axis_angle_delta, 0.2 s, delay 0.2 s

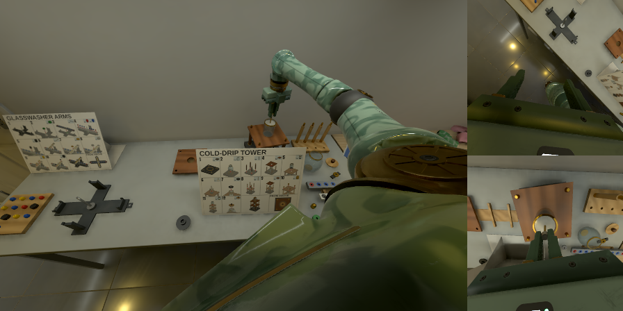R 485 -555 278, 0 0 -100, -31 -95 0, 11. L 335 393 501, 37 0 -93, -2 -100 -1, 78. Base. Head -36 49. Camera 95 -46 691, 53 -39 -75, -59 -80 0

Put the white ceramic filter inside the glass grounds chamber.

right position: 0.0 0.0 -4.7; gripper: 0.0
left position: 0.0 0.0 0.0
base: 0.0 0.0 0.0
